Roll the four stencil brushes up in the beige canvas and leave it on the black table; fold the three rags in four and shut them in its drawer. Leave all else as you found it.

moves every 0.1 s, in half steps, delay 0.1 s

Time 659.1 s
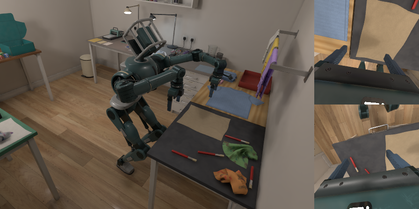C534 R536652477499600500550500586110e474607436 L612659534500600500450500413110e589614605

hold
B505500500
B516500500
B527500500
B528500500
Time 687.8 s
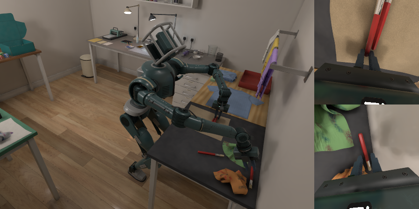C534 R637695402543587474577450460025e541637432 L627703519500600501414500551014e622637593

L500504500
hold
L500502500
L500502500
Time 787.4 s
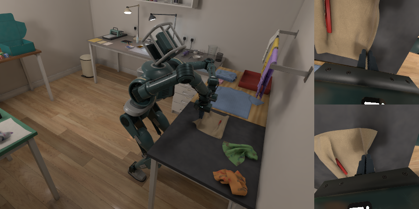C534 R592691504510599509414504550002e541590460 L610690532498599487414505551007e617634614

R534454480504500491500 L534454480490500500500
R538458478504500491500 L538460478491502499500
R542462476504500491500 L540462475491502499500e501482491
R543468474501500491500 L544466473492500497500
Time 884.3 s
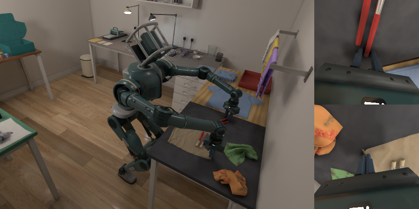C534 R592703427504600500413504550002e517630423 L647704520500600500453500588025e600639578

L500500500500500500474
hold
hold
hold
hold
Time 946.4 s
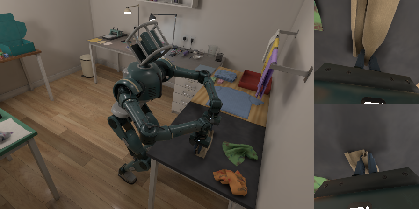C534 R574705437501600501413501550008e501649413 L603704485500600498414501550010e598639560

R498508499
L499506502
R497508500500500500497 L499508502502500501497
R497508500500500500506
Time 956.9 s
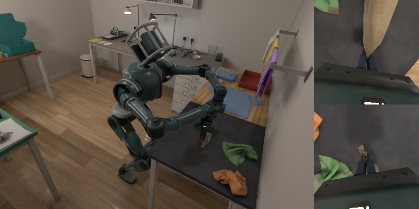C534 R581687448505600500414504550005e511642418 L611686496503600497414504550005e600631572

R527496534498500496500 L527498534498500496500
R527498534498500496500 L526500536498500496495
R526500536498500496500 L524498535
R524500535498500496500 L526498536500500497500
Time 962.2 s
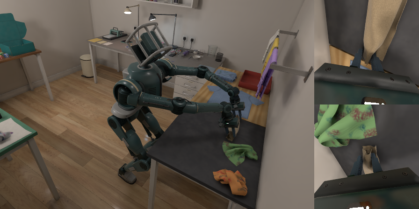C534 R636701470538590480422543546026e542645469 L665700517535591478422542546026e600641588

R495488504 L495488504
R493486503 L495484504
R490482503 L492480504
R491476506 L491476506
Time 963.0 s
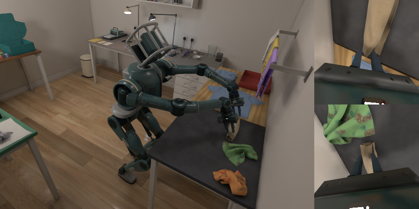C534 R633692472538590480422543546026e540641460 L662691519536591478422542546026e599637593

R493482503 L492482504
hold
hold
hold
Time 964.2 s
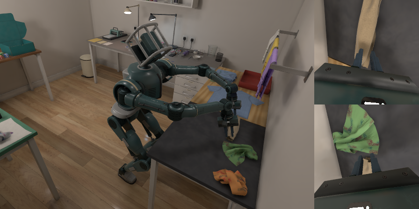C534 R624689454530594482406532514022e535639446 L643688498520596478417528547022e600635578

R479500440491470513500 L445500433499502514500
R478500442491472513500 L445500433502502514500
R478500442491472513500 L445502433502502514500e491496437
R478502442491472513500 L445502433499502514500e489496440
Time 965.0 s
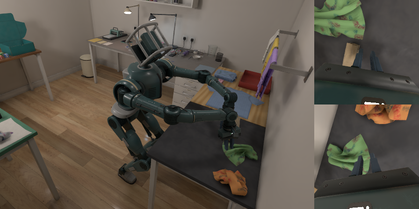C534 R615689428518596481406511468022e529637437 L619689469498598479414509550022e595637551

R481500447491474513500 L450500439499500512500
R482500453492476511500 L455502446499500512500
R487500463494482508500 L466502458500502510500
R490500473495488506500 L475500470501502506500
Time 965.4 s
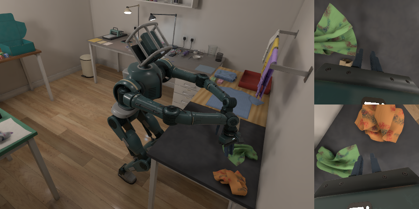C534 R611690417514597478413501451022e528637435 L608689456489597479414501551022e589638539

R495500486498492503500 L489500485500500503500
L496500495
hold
hold
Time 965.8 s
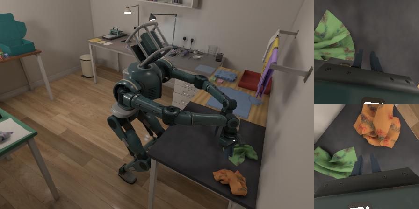C534 R610689416513597478414500449022e528637435 L607689455488597480414500551022e587638536

hold
B506505500
B517513500
B526521500
B530524500
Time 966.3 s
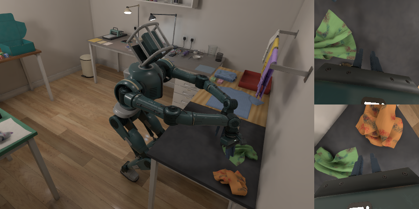C534 R618689417513597478414500449022e536637436 L615689456488597480414500551022e595638537

B527521500
B518514500
hold
hold
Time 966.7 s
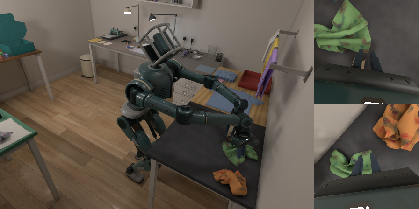C534 R629690419513597478414500449022e547637438 L626689458488597479414500551022e606638539

hold
hold
hold
hold
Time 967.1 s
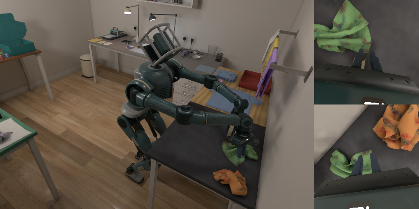C534 R628689419513597478414500449022e546637438 L625689457488597479414500551022e605638539

R500508500 L502508501
R500518500 L503518502
R500528497 L503526502
R500532497 L503530502
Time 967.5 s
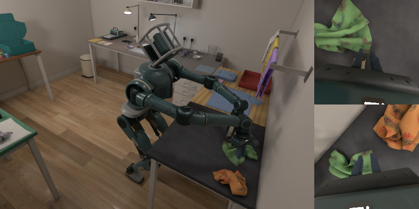C534 R628694418513597478414500449022e546638438 L626693458488597479414500551022e605640539

R498534499 L503532502
R500532500500502500500 L502532501
R500530500 L500530500
R500526500 L500528500
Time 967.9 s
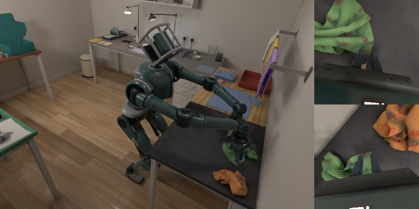C534 R628701419513597478414500449022e546642438 L626700458488597480414500551022e605644539

R500520500 L500520500
R500516500 L500514500
L500508500
R500502500
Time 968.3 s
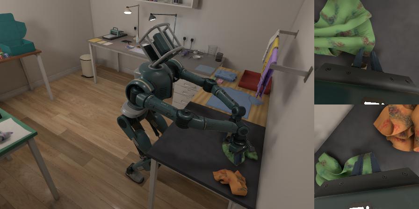C534 R628703419513597478414500449022e546644438 L626703458488597480414500551022e605646539

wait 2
R501502498 L500500500
R501504498 L500502500
R500506500 L500504500
R500506497 L500506497
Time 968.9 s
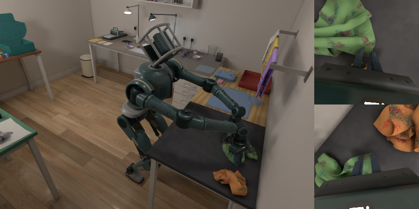C534 R628704418513597478414500449022e547644439 L626703458488597480414500551022e605646539

R500506497500500500496 L498506499500500500496
R500508497 L498506499
L498506499
L498508499
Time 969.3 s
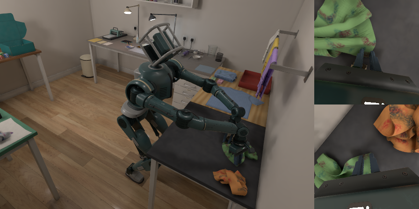C534 R628704418513597478414500449018e547644439 L626704458488597479414500551018e604646539

R498508499500500500497 L497506500499500502497
R497510498
R497510498500500500496 L496508502500500500496
R495508496 L495508504
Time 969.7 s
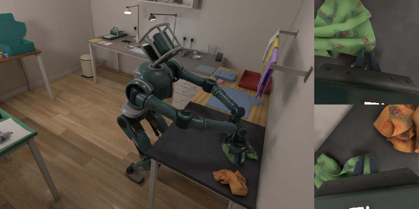C534 R628704418514596477414500449012e546644438 L625704458488597478414501551012e605646540

R495508496500500503497 L495508504502500501497
R495510496
R497510498500500500495 L496508502502500501495
R494508495 L495508504
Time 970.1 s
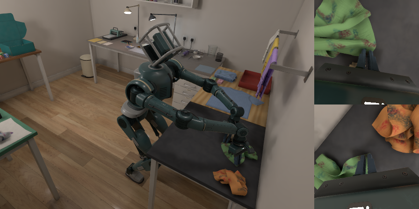C534 R627704417514596477414500449000e545644437 L624704458488597479414501551000e606646540

L495508504
R495510496
hold
L499508502
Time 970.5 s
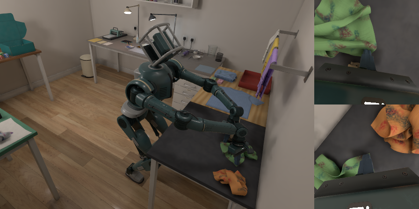C534 R627704417514596477414501449000e544644436 L624704459488597479414501550000e606647541

hold
hold
R498504499500500503507 L499502502502500501507
R498500499500500503540 L499496502502500501540
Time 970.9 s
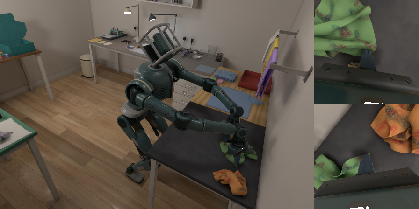C534 R626704417513597478414500449002e545644436 L624704459488597479414500550000e606647541

R500492500503500502500 L500490500503500500500
R502484501503500502500 L501484498505500496500
R506482505505500504500 L502482497508500496500
R509484504506500505500 L504484498509500494500
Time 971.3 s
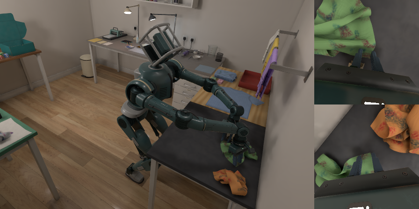C534 R627701417511598481414500449040e546643438 L624700458490598484414500550039e605644539

R513488507506500505500 L507490497509500494500
R511492508506498505500 L509492494509500494500
R510494507 L507492493508502496500
R504496505502500501500e525496555 L506494495508500496500
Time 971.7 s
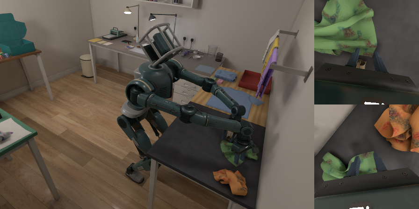C534 R629700418508598485414499449040e553641450 L625699458493599489414500551040e601642533

Re514498535 L504498495
hold
hold
hold
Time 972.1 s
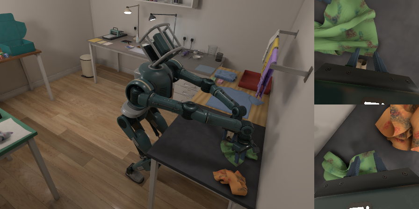C534 R629699419508599485414499449040e555641454 L626698457494599491414500550040e599641530

R503504500e491502481 L502504501
R502508501498500499500 L502510504
R499512502497500498500 L504514505501500498500
R500514503495500496500 L504516505
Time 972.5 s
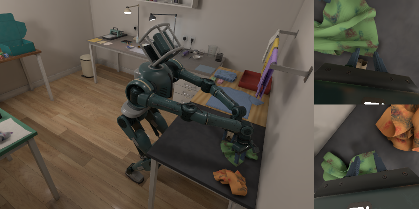C534 R630701419509598483414499449040e552642448 L626700458495600492414500550040e599642531

R499514502498500496500 L502516504
R502512504498500496500 L502514504
R500510503 L502510504503502500500
R500508503498500499500 L502506501
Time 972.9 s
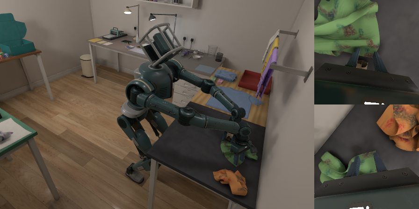C534 R630704420512598481414500449040e550644443 L627703459495600493414500551040e599644531

L500504500500500500500
hold
hold
hold
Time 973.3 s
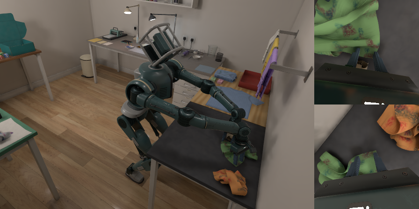C534 R630704420512597481414500449040e549644443 L627703459495600493414500551040e599644531

R501502498
R501504498 L500504500
R500508500 L500508500
R501508498 L500508500
R501510498500500500495 L500510500500500500495
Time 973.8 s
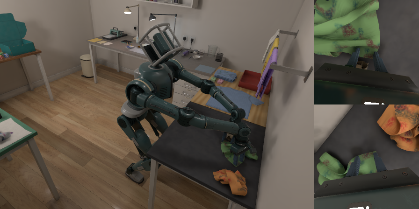C534 R630704419512597481414500449040e550644444 L627704459496600492414500551040e599644531

hold
R500512500
hold
R502512501502500501495 L500510500502500501495
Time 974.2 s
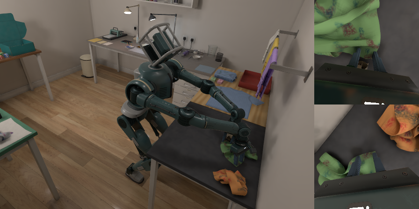C534 R630704419512597480414500449035e550644444 L627704459496600492414500551035e599644531

hold
R502510501500500500497
R500510500501500498490
R501512498
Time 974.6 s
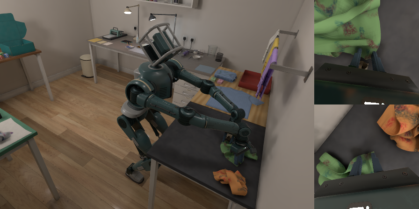C534 R630704419512597480414500449021e550644444 L627704459496600493414500551030e599644531

R502512501502500501509
hold
hold
hold
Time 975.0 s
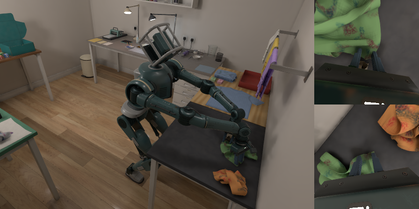C534 R630704420512597481414500449029e551644445 L627704459496600493414500551030e599644531

L500508500
hold
L500510500
hold
hold
hold
hold
hold
R498512496
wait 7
R500514497
hold
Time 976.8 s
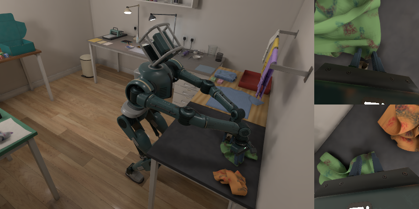C534 R630704420512597481414500449029e551644445 L627704459496600493414500551030e599644531

R500512497
hold
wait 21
R498512499500500500496 L498512499500500500495
hold
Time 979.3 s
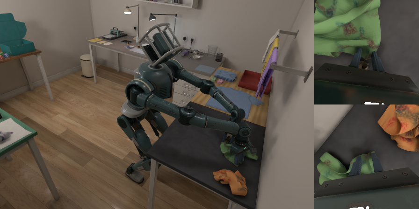C534 R630704419512597481414500449026e550644445 L627704459496600493414501551028e599644531

R501512498500500500497 L500510500
L500510500500500503497
hold
hold
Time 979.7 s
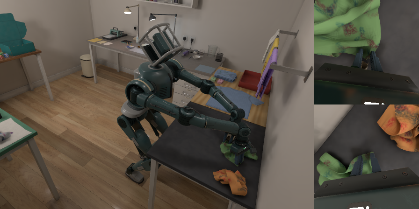C534 R630704419512597480414500449023e550644445 L627704458496600493414500551023e599644531

R500512500501500498497 L500510500500500500497
hold
R498512499502500501500
hold
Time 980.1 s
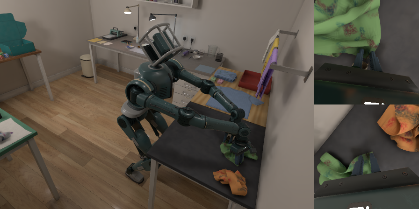C534 R630704419512597480414501449020e550644444 L627704458496600492414501551020e599644531

R500512500502500501495 L500512500502500501495
hold
L500510500
hold
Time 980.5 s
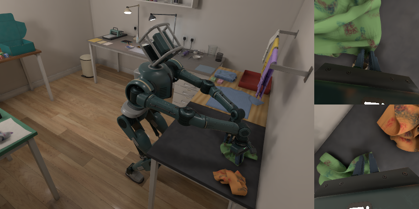C534 R630704419512597481414500449015e550644445 L627704458496600493414500551015e598644530

R500512500500500500495 L500510500499500502494
hold
R502512501500500500497
L500512500502500501500
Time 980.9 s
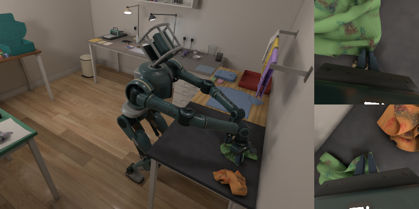C534 R630704419512597480414500449007e550644444 L627704458496600492414500551009e599645531

R502512501502500501495 L500512500502500501495
L500510500502500501495
hold
hold
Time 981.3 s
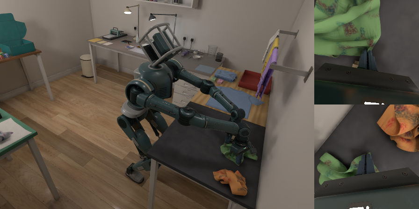C534 R630704419512597481414500449002e550644445 L627704458496600493414500551003e598644530

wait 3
R500514500 L502512501
hold
R500512500 L502510501
hold
hold
L502512501500500500500
hold
L502510501
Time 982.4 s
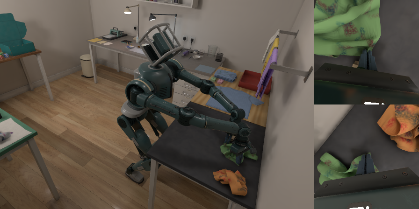C534 R630704419512597481414501449002e550644445 L627704458496600492414500551003e599645531

hold
hold
hold
L502512501
R500514500
hold
R500512500 L502510501
hold
hold
L502512501
hold
hold
L502510501
R500514500
hold
R500512500
L502512501
hold
hold
hold
L502510501
hold
R500514500
hold
R500512500 L502512501
hold
hold
hold
L502510501
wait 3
L502512501
hold
hold
L502510501
R500514500
hold
hold
R496500499500504500500 L500500500
R490484497502508501500 L498486499
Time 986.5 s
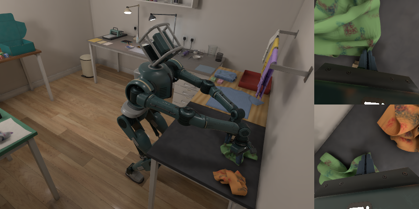C534 R630704419512597481413501450002e550644444 L627704458496600493414500551003e599645531

R482466494502514501500 L496470495
R476454495502520501500 L494458495
R474456496502524501500 L491456496
R475460497503524502500 L492456497
